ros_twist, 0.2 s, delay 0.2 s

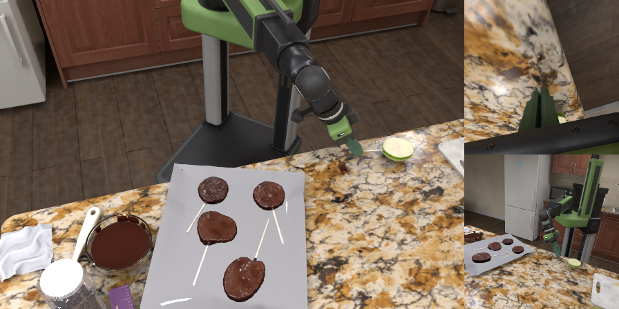R 382 571 34, -29 46 -84, -84 -54 0, 3. Camera 1244 687 867, -60 -33 -73, -48 88 0

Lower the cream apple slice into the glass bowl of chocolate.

twist: {linear: {x: -0.001, y: 0.002, z: 0.101}, angular: {x: 0.01, y: 0.01, z: 0.00}}
gripper: {position: 0.000}
